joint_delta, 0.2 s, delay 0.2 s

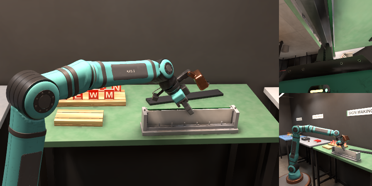R joints 64 8 95 -29 51 52, 321 -738 91, -14 -59 -80, 97 -23 0, 3. Base. Camera -909 -57 826, 85 -31 -43, -33 -94 3

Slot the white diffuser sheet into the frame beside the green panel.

R500501506498494503497 B500500500
